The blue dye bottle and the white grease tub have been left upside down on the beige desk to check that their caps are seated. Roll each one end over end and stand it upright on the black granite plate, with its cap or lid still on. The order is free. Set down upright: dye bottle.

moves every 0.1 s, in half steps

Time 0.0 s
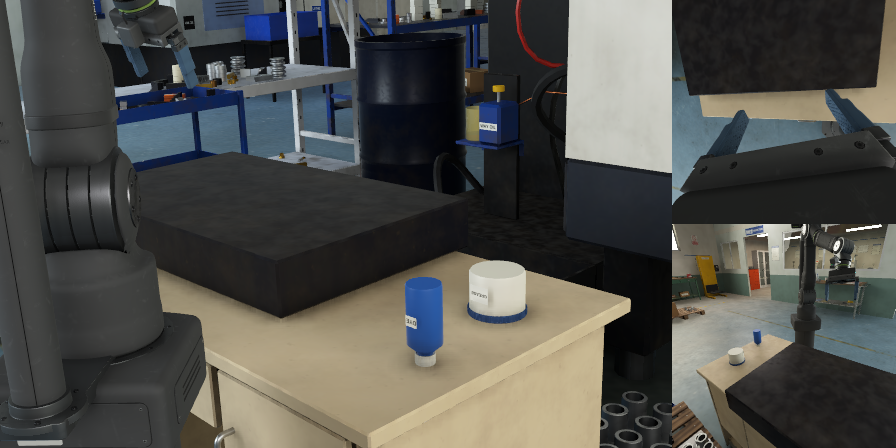C516 R428541614516590541579513441110

R500500500500500500480
R505510488497504499500
R512524473494510497500
R526542460488520495500
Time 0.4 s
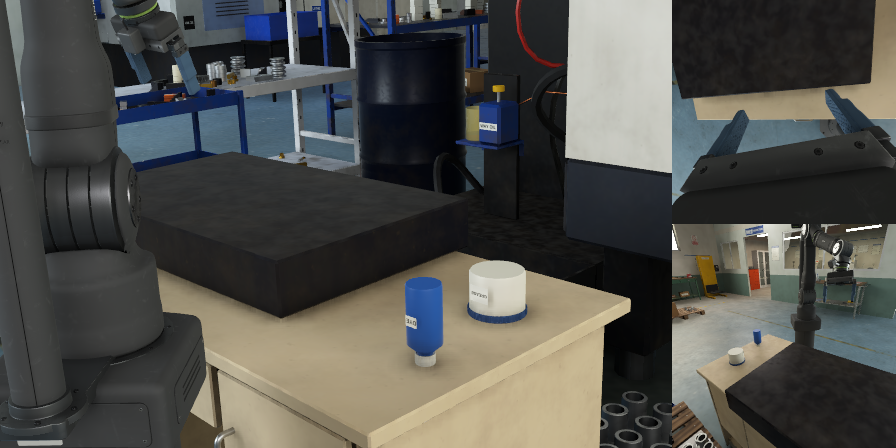C516 R430544610519591537576510436106

R538560454483528494500
R552574449480534488500
R559578445481538486500
R562574443481540483500
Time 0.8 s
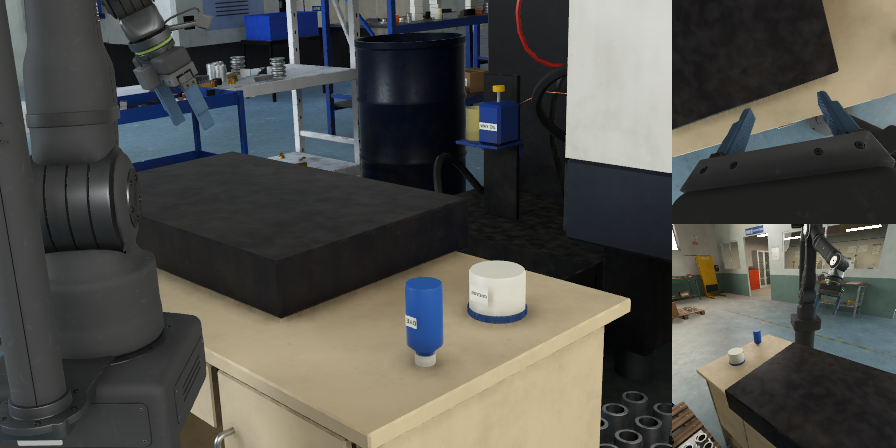C516 R439558600532593520560496420090

R566570441482540480500
R566566438483538477500
R568564433484538475500
R567556431486538471500
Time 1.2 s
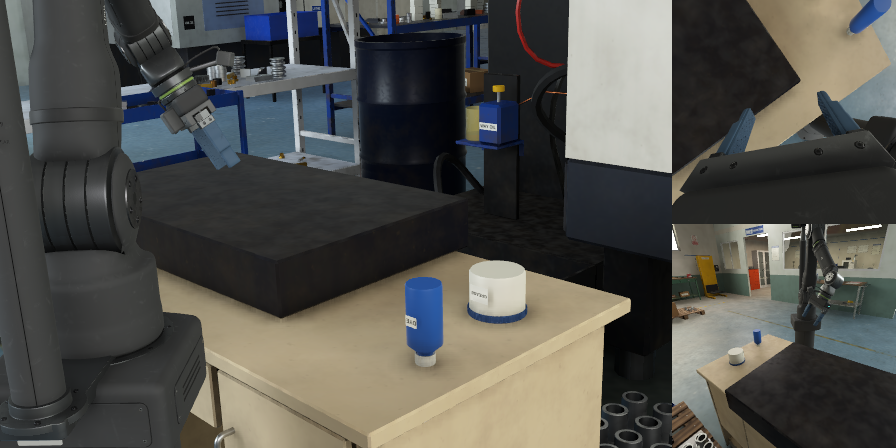C516 R456575585551586493528476407090

R569552430488536470500
R568548428491534466500
R569542426490532462500
R569538426493530458500
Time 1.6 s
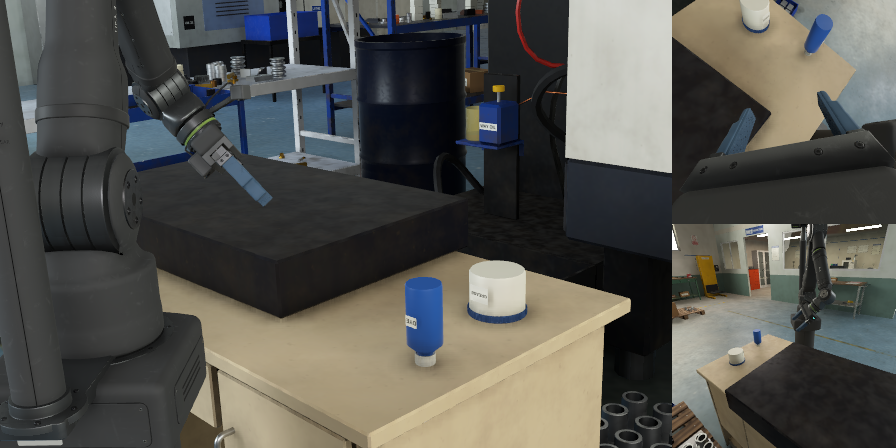C516 R469584570565571475500466406090

R570534425495528457500
R571532422497524454500
R571530422500520450500
R569530426503512448500
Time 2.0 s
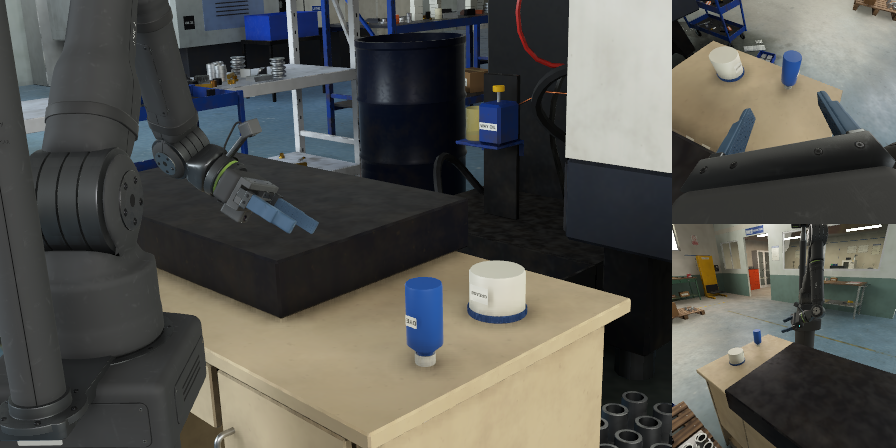C516 R486592552581542459469471409090

R569532430507504446500
R565540435511496449500
R559550442514490456500
R552560453514486467500
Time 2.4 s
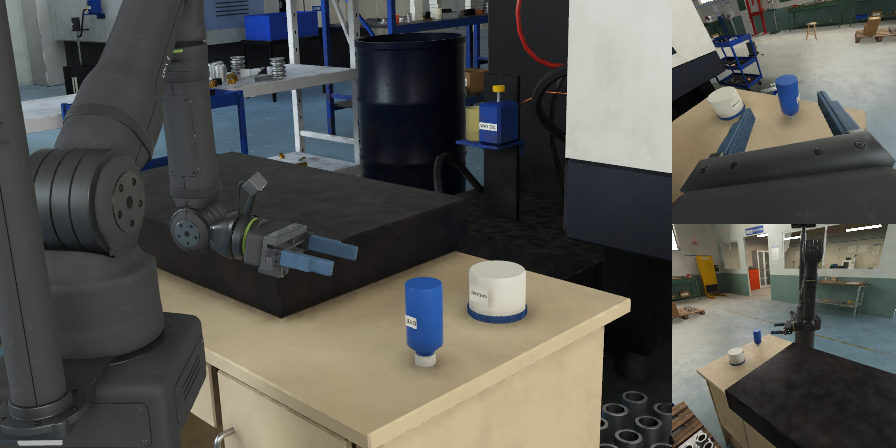C516 R500601538592514465466491407090

R542564465513488479500
R529560475510490490500
R521552484506494494500
R515540490504496498500
